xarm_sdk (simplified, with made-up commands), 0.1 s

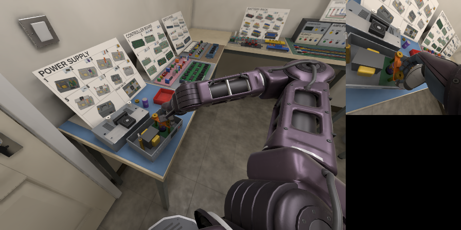R 426 -208 91, -1 0 -100, 100 -2 -1, 25, tips 13 20 104, 20 58 105, 5 58 105, -8 34 54, -19 33 48. Base. Head -31 46. Camera 119 -44 483, 60 -36 -72, -51 -86 0
arm.set_servo_cartesian([426.2, -207.6, 91.4, -179.3, -0.2, 88.7])
arm.set_gripper_position(265)
arm.move_thumb(13.0, 20.4, 104.3)
arm.move_index(19.8, 58.0, 105.1)
arm.move_middle(5.4, 58.3, 105.2)
arm.move_ring(-8.4, 34.0, 53.9)
arm.move_little(-18.5, 33.5, 48.4)
base.move(0.0, 0.0, 0.0)
head.move(-30.8, 45.7)

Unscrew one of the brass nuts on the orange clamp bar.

arm.set_servo_cartesian([428.6, -206.4, 90.1, -179.4, -0.2, 57.6])
arm.set_gripper_position(263)
arm.move_thumb(13.2, 20.4, 104.3)
arm.move_middle(5.4, 57.8, 105.1)
arm.move_ring(-8.4, 33.9, 55.1)
arm.move_little(-18.4, 33.5, 48.8)
